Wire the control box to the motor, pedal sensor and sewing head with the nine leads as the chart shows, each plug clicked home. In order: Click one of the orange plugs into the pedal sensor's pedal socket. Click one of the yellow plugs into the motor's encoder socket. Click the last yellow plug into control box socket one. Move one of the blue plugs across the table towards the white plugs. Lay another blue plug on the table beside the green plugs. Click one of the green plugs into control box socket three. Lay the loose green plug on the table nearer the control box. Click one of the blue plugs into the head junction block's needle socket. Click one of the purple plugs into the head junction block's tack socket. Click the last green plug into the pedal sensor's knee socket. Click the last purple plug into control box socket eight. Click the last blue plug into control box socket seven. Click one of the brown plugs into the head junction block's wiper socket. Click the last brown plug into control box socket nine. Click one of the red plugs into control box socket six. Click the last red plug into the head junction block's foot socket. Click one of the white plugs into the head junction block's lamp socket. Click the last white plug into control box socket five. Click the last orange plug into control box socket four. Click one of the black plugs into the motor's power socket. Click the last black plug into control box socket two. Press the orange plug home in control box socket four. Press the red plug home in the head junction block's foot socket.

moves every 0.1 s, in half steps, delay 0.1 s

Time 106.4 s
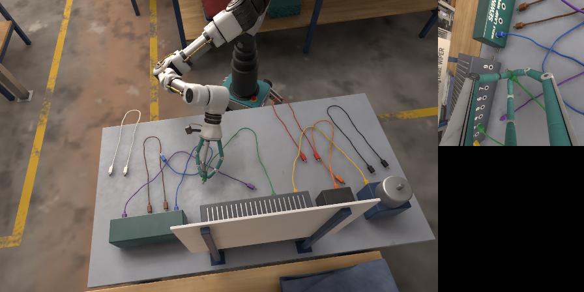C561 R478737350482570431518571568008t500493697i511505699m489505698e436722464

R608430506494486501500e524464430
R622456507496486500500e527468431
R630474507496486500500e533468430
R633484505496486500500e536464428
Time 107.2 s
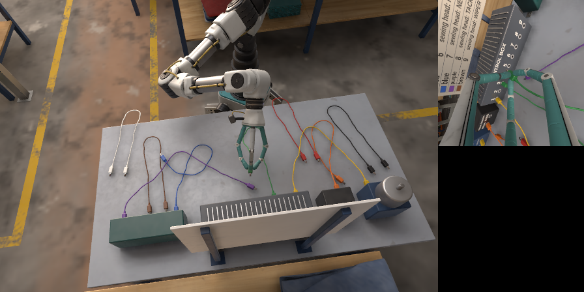C561 R521725350494566425507576565008t500494697i511505699m489506698e447709439

R633498505494486501500
R631502506496486500500e560434432
R631506506495486499500
R632512508495484499500i474492489m526492489
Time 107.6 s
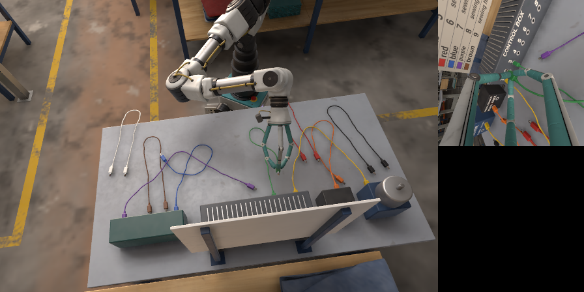C561 R545725350499563422501578563008t500494697i511506699m489506698e458699426

R632518508495484499500
R629526503496486500500
R624536497496486500500
R606556484496488500500
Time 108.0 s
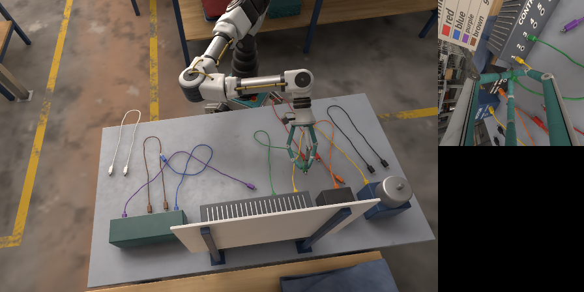C561 R568729351506560420496580560008t500494697i511506699m489506698e472686415

R584572474497490499500t500508497m526492489
R552576470
R527564470499496498500
R508538482i473492489
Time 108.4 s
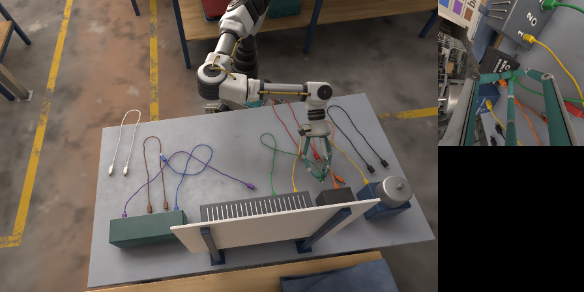C561 R582741346509559420493581559008t500494697i511506699m489506698e487676409

R500516493
Rt500507498i473493488m527493489
hold
hold
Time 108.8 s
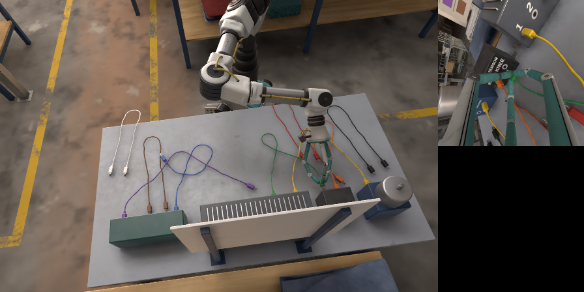C561 R583745344510559420493581558008t500494697i511506699m489506698e490676408

R499496491503500501500
R502496480507500500500t500506498i472493488
R503496477
R502496480
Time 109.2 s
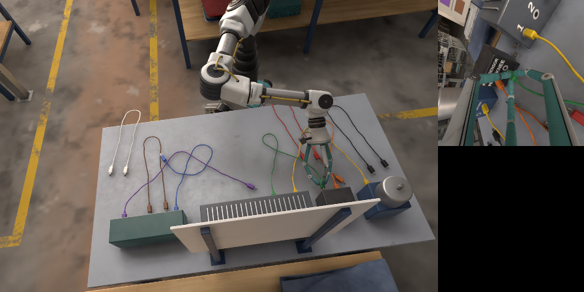C561 R583745342510561421493579560008t500494697i511506699m489507699e490676408

R501496486
R502494487m527493488
R500496493t500505498
hold
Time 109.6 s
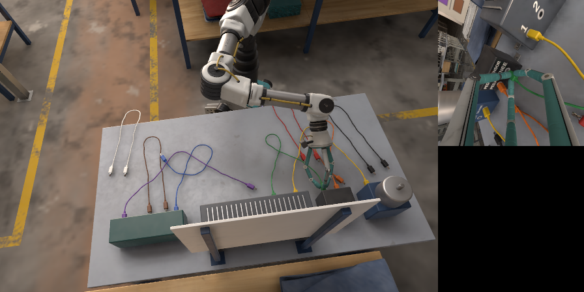C561 R584745339510562422493579561008t500494697i511507699m489507699e490676408

Rt500504499
Ri472492487m528492488
hold
R501496497t500507497i465488482m535488483
R500496488t500512495i459484478m540485479
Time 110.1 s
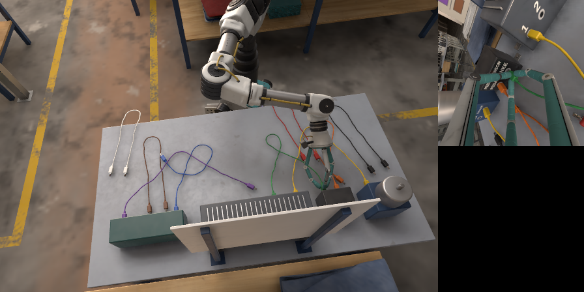C561 R584745339510562422493579561008t500494697i511507698m489507698e490675408

R499494479t500513495i458484478m541485478
R497496479t500512496i461486480m540486479
R495496480t500510496m539486480
R497496483t500509497
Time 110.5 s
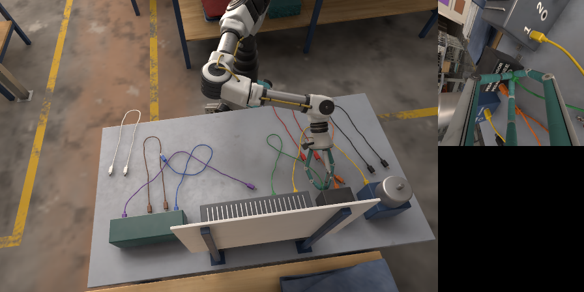C561 R584744337510562422493579561007t500497696i510508698m489509698e491675408

R500494484
R503496485
R505500485t500507498i460485480
R502500487m539484480
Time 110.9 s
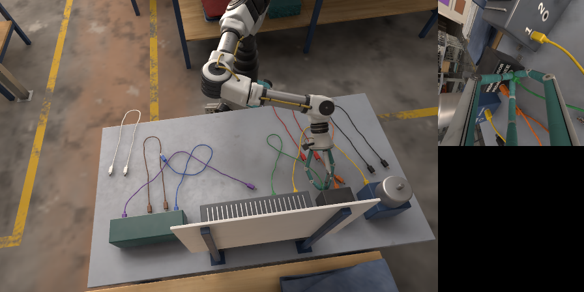C561 R584744337510562422492578562007t500499696i511510698m489510698e491675408

R498500489t500517491i467478483m533478483
hold
hold
Rt500515493m534481483
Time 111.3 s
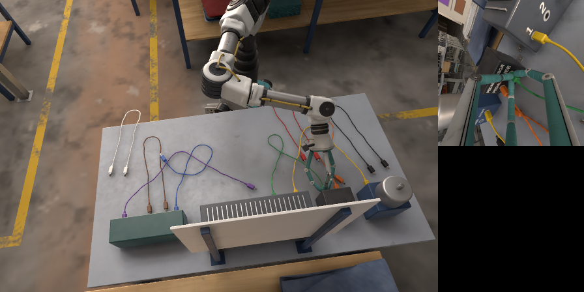C561 R584744336510562422493579561004t500501694i511506698m489507698e491675408

Rt500514494i466482483
Rm535483483
Rt500512495i467484484m533484484
R498498501t500510496i470485486m531486486
R498498508t500507497i477489490m523489490
R499498510t500503499i492496497m508496497
R497498511t500500499i500501500m500501500
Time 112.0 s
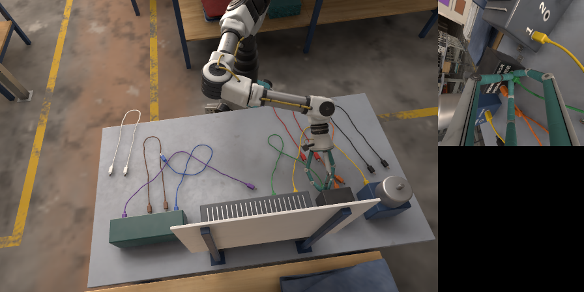C561 R584744336510561422493579561005t500499695i511506698m489506698e491675408

R497496511t500500499i501501500m499502500
R497496511t500500499i501502500m499502500
R499496510t500499500i502502500m499502500
Rt500492501i505503500m496503500
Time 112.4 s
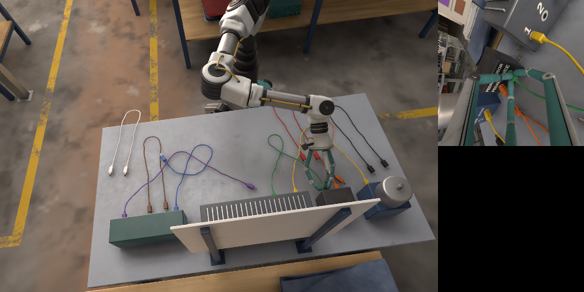C561 R584744337510561422493579561009t500498694i513507698m486508699e491675408

R501490506t500485503m495504500
R500482507t500485504i503501501m496502501
R496466521i501501501m499500501
R485454534m501499501
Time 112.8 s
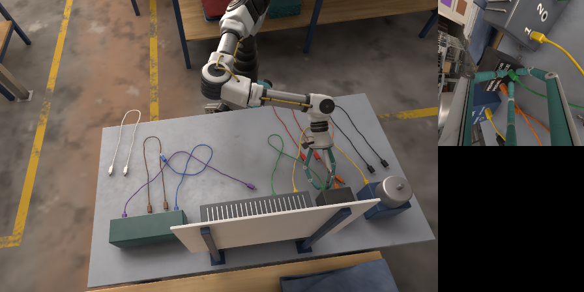C561 R584743338510561422493579561027t500482698i517510699m481511699e491675408

R461440548501490502500t500499501
R432434554504478502500t500499501
R399444545504466502500
R377462531504460502500e346650600
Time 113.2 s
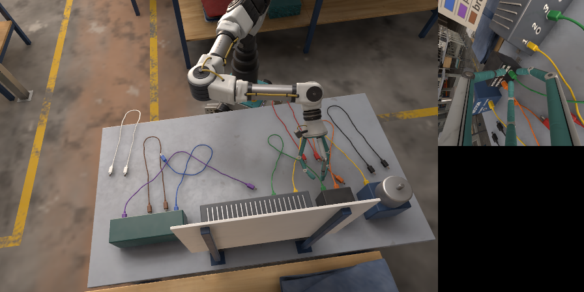C561 R576733346515563424487578561028t500480699i517510699m482510700e480681411

R365482515505456504500e361650619
R359490504505454504500e380622627
R358494503505454504500
R357494501502454503500
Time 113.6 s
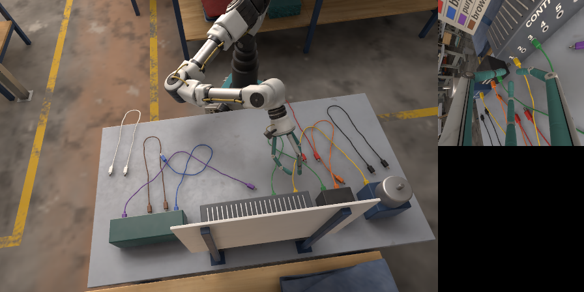C561 R555731349533566433470575559028t500480700i517510699m482510700e455706430

R358494500502454503500
R358496500502452503500
R362506498504452502500
R369522498504454502500
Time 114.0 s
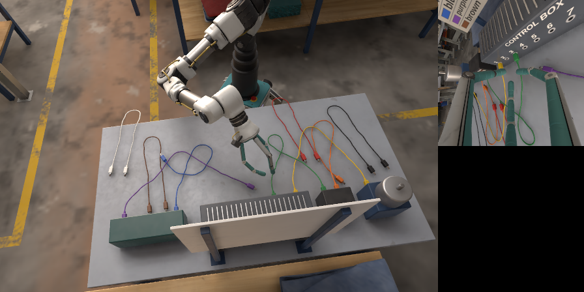C561 R531731349549568446453573550028t500480700i517510699m482510700e443717448

R395554495504456502500
R427580490502460503500
R464588491502474503500
R489574493
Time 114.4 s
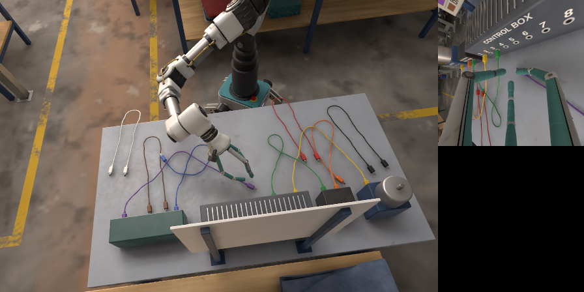C561 R515741349560570462441571538028t500480700i517510699m482510700e441722455

R499544498
R501520502
hold
hold
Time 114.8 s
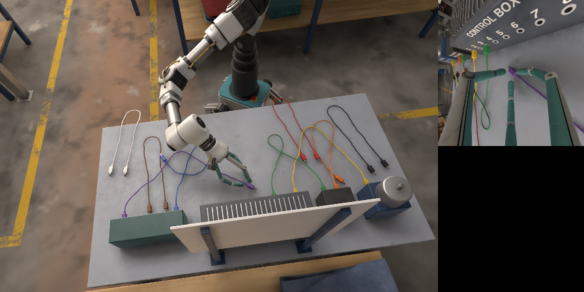C561 R514749348560571464439571537028t500480700i517510699m482510700e442725455

hold
R511508496
R522522490500498500500t500503500i498498500m503498500
R525534488t500505500i496497500m505497500
R520536491t500505500m505497500
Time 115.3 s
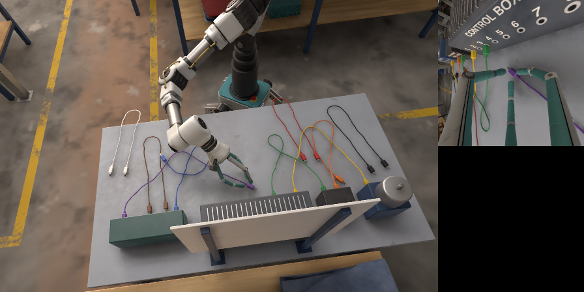C561 R516751347560571464439571536027t500480700i517510699m483510700e443725455

R511524496t500505500i496498500m505497500
Rt500505500i496498500m505497500
Rt500505500i499500500m501500500
Rt500505500i500501500
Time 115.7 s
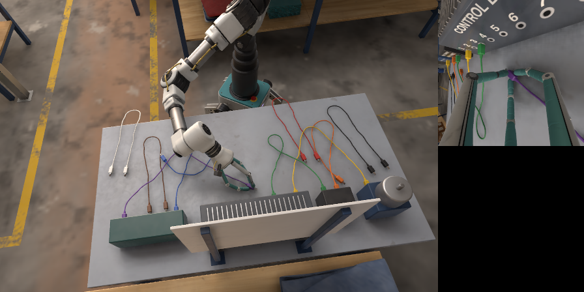C561 R518756345561571464439571536015t500487700i513506700m488506700e444726453

Rt500506498i490496497m511495496
Rt500513494i481490492m520489491
Rt500511495i483491493m518491493
R499496503t500511496i482492493m518491493
R499480503t500511496i481492492m520491492
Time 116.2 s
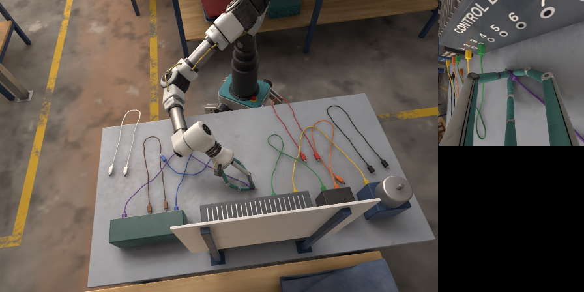C561 R519756345561571464439571536010t500491698i512505699m489504699e444726453

R498460504499502498500i479491492m521491491
R496440505496514498500t500511496i478490491m523490490
R494430506495526496500i476489489m525489489
R487430505495536496500t500511496i474489489m526489488
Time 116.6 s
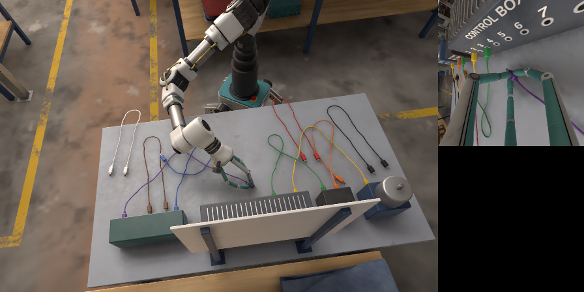C561 R518749345560570461441571538007t500494697i512505699m490504699e443725454

R477432504495542496500t500512496i473489488m527489488
R464442502494542497500
R453452500492542495500
R445466497492542495500t500510496i472489488m528489487
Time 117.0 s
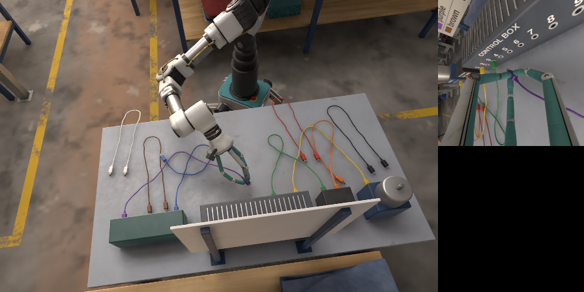C561 R513739344550567445453574548007t500495697i512505699m490504699e440723458

R440478496492544495500
R439488494494542497500m529490487
R438496490494542497500
R441506486494542497500i473490488m529491487
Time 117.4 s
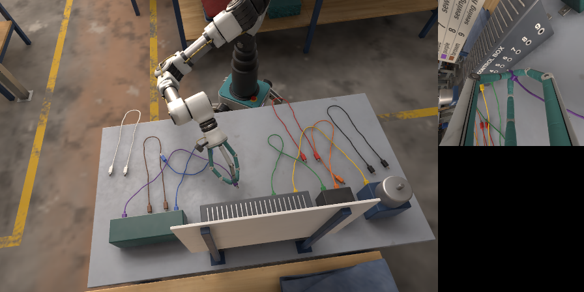C561 R502735342536563431469577555007t500495697i512506699m490504699e437724464

R443514482494544497500i473491489m528491488
R454524476494544497500
R463534468495542496500
R478538467495530496500t500509497i472491488m528492488
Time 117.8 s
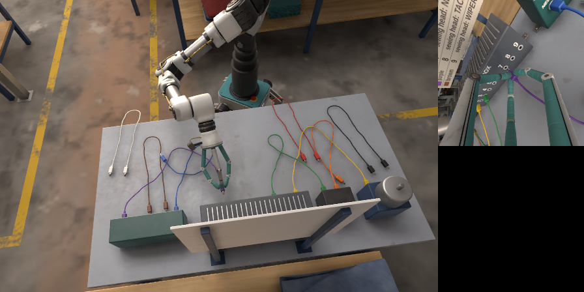C561 R491738338518560422485580558007t500495697i512506699m490505699e437727467

R488538468496518498500
R495526480
R499512491
Rt500508498m529492488
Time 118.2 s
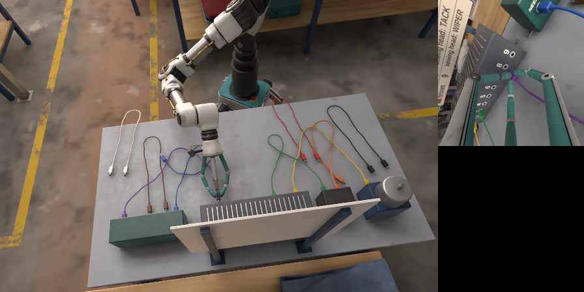C561 R489744332510559420493581558007t500495697i512506699m490505699e439730466

hold
hold
R500496493503498501500
R503494485504496500500t500507497i471492488m530493487
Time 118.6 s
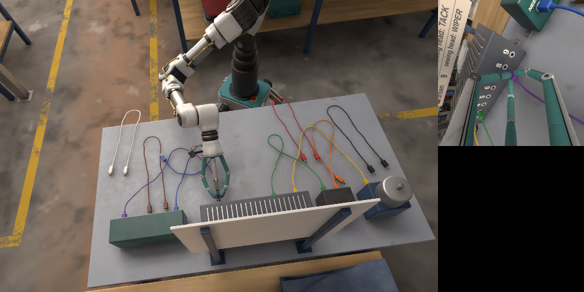C561 R489745332510559420493581558007t500495697i512506699m490505700e440730465

R502494480
R503496482
R503496485t500506498
R502496487
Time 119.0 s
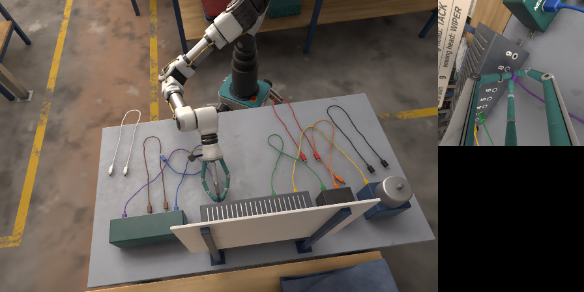C561 R489745329512560421492580560007t500495697i512507699m490506700e440728462

Rt500505498i471492487
hold
Rt500504499
Rm531493486
Ri470491487
R501498497t500507498i463487482m538489482
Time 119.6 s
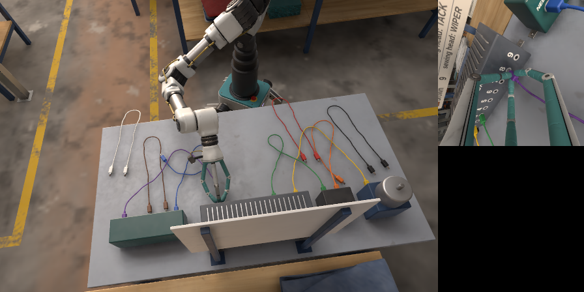C561 R489744327512560421492580560007t500495697i512507699m490506700e441728461

R501498490t500512495i457483477m543485477
R501496481t500512495i456483476m544484476
R499496479i459485479m542486478
R497496483t500510496
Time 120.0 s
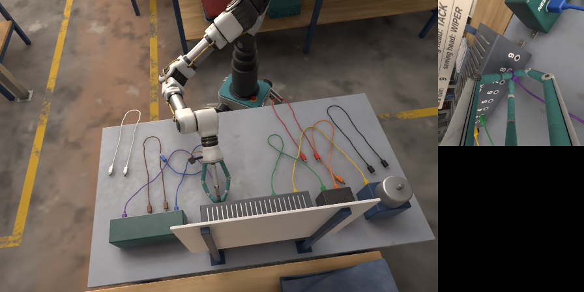C561 R489744326512560421492580560006t500497696i511507699m490507699e441727460

R500496484498500501500t500509497m542486478
R503496485i459485479
R506498487t500507498
hold
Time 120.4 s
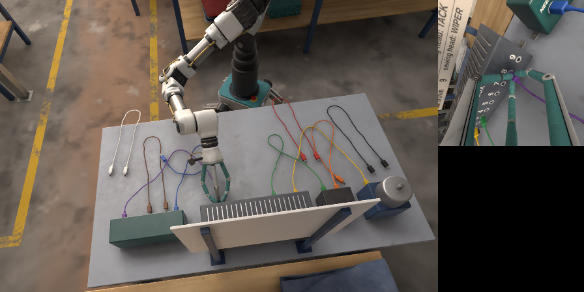C561 R489744325512561421492579560006t500499696i511509699m490509699e442727458

R504502491
R499500494
Rt500506498m543485478
hold
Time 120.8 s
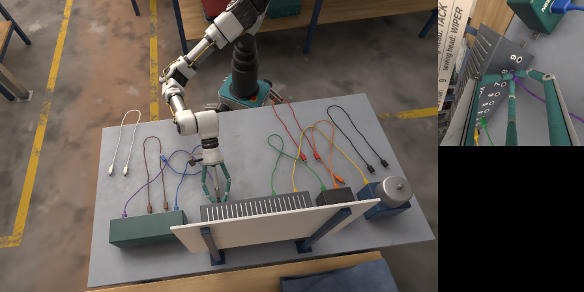C561 R490744325511561421492580560006t500499696i511510699m490509699e442727458

Rt500505498
Ri458484478m543485477
hold
Rt500503499i460485479m542487478
R499498503t500502500i462487482m539487481
R499498510i472489488m528489488
R500498512t500501500i490497497m510497497
R500496512t500501499i500501500m500501500
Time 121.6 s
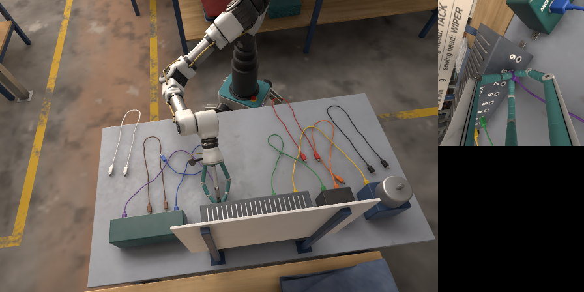C561 R490744325511560421492580560007t500497697i512508699m490507699e442727459

R500496512t500501499i501502500m499502500
Rt500500499i501502500m499502500
R499496510t500498499i501502499m499502499
Rt500492500i504503499m496503499
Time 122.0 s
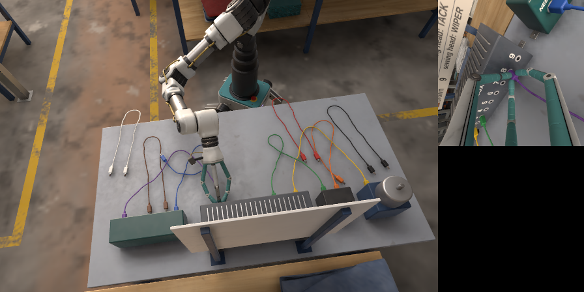C561 R490744326511560421492580559012t500496697i514510699m488509700e441728460

R499490505t500486502i507503500m494503500
R498484508i505501501m495501501
R496468521t500493502i501499501m498499500
R492456537502500499500t500497501i498498500m500499500
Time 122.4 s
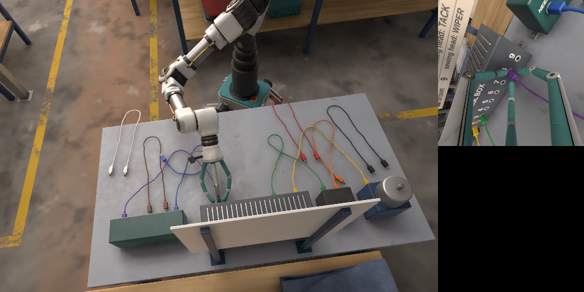C561 R489743327511560421492580560029t500482698i520513699m482511700e441727460

R482446552508508498500
R471446561515516494500e484474505
R460452563523526491500i499499500
R452462561528530488500t500496500i502501500m497501500
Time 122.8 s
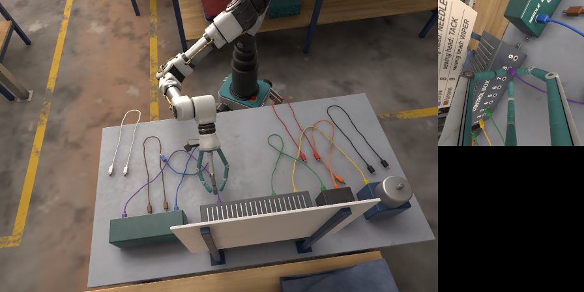C561 R486735336508564424497577564028t500480699i518511699m482511700e439725462

R447472556531532489500t500494500i504502500m496502500
R441482553532534488500m496502500
R437490551532534488500
R435492547532534488500
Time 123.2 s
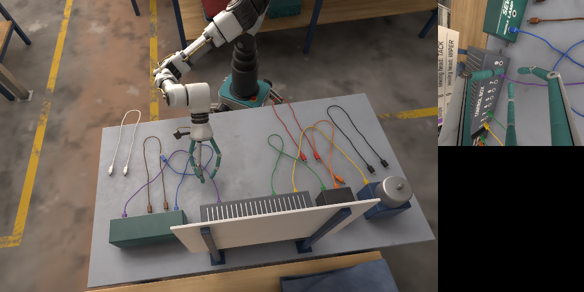C561 R475732346500576436516564575037t500475699i522513699m479512700e437720461

R434494546532534488500
R432496547532534488500
R432496547531534489500
R432496547531534489500
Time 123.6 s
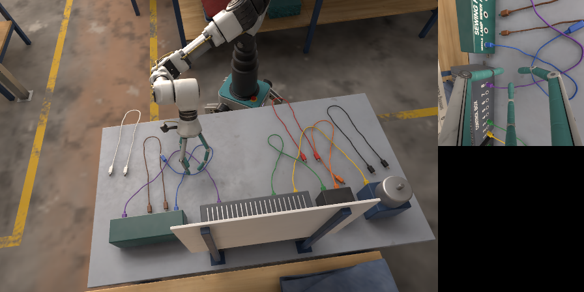C561 R464732355495588452536547581038t500474699i522513699m478513700e436716460

R434496546531534489500
R432498547532534488500
R431498545532534488500
R431500545531532489500
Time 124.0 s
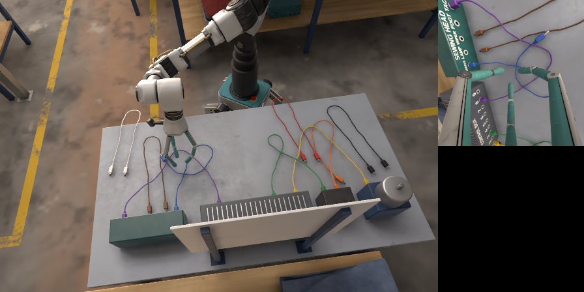C561 R452733364494595470555528578038t500474699i522513699m478513700e435712458

R431502545531532489500e487456498
R431506545531532489500
R433518544531532489500
R438530541527530491500e483452510
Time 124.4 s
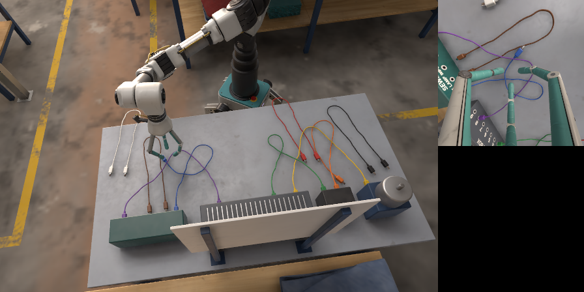C561 R440734373497599489571510570038t500474699i522513699m478513700e433706459

R452544533518520494500
R469550523508510498500
R487538513
hold
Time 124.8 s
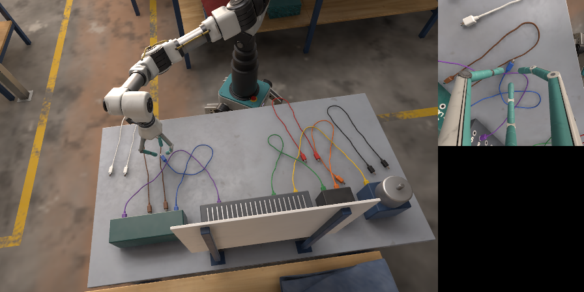C561 R432742378500600500579500562038t500474699i522513699m478513700e430702462

R501502502500500500500
hold
hold
R503514501500502500500t500502500i498499500m503499500
